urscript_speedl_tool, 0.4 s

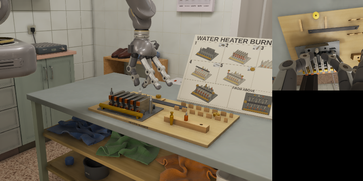R 20 277 1061, -1 100 -2, 69 -1 -72, 20, tips 0 -23 176, 30 124 157, 0 20 178, -30 121 160. Base. Camera 389, 0 28 96, 100 -1 0

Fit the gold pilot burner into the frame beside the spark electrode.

speedl(in_tool([-0.050, 0.175, -0.028, -0.01, 0.01, -0.08]), a=5)
rq_move(222)
set_thumb([0.000, 0.000, 0.000])
set_index([0.000, 0.000, 0.000])
set_middle([0.000, 0.000, 0.000])
set_ring([0.000, 0.004, -0.004])
set_base([0.000, 0.000, 0.000])
